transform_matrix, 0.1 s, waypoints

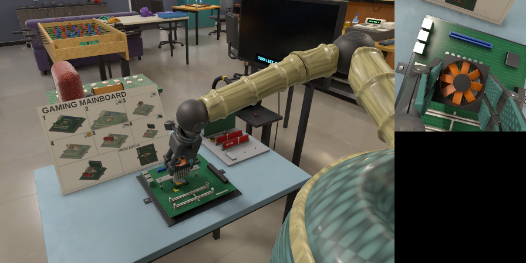R 697 -45 105, 41 1 -91, 0 -100 -1, 58. Base. Camera 15 281 651, 75 -44 -49, -51 -86 -1
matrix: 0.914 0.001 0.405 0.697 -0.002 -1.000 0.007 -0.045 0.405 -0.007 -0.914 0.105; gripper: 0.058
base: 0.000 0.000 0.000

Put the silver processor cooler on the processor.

matrix: 0.913 0.010 0.408 0.698 0.005 -1.000 0.013 -0.046 0.408 -0.009 -0.913 0.096; gripper: 0.052
